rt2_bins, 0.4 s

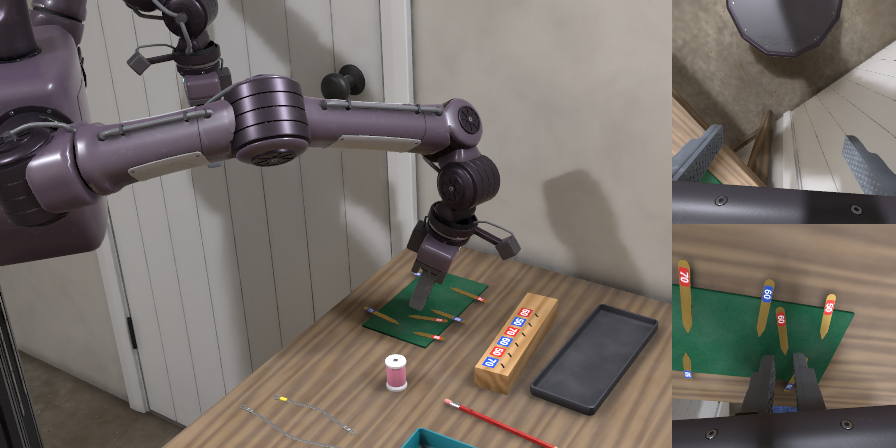R 569 -204 42, -29 20 -94, -55 -83 0, 16. L 307 21 238, 0 0 -100, 0 100 0, 110. Camera 231 -1342 808, 17 86 -47, 97 -23 -7

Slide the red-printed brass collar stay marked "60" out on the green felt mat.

0 128 128 126 128 128 129 217 128 128 128 128 128 128 0
